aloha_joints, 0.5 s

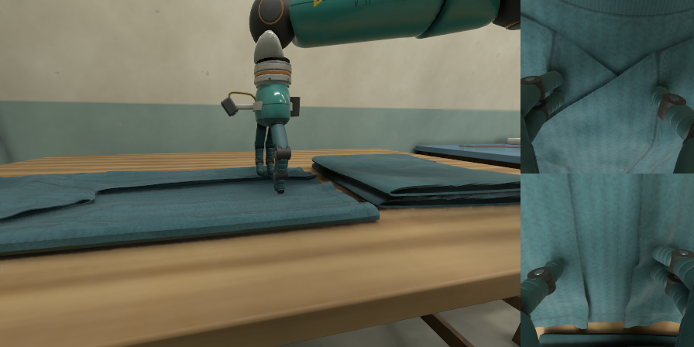R joints 120 45 -77 99 -86 88 -111, 496 -21 30, 1 0 -100, 98 18 1, 87, tips 0 -53 145, 12 51 147, -12 51 147. L joints 76 117 -56 117 -75 72 35, 403 449 29, 0 1 -100, 98 18 0, 87, tips 0 52 146, 12 -51 146, -12 -51 147. Torso joints 326. Base. Head 0 15. Camera 181 0 116, 97 0 -26, 0 -100 0
[1.330, 2.045, -0.978, 2.042, -1.303, 1.259, 0.608, 0.69, 0.000, 0.052, 0.146, 0.012, -0.051, 0.146, -0.012, -0.051, 0.147, 2.092, 0.788, -1.347, 1.722, -1.503, 1.538, -1.932, 0.69, 0.000, -0.053, 0.145, 0.012, 0.051, 0.147, -0.012, 0.051, 0.147, 0.326, 0.000, 0.000, 0.000, -0.002, 0.260]

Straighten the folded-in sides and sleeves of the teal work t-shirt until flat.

[1.327, 2.042, -0.980, 2.042, -1.306, 1.255, 0.609, 0.69, 0.000, 0.053, 0.146, 0.012, -0.052, 0.146, -0.012, -0.052, 0.147, 2.088, 0.787, -1.349, 1.725, -1.507, 1.535, -1.929, 0.69, 0.000, -0.053, 0.145, 0.012, 0.051, 0.147, -0.012, 0.051, 0.147, 0.326, 0.000, 0.000, 0.000, -0.005, 0.260]
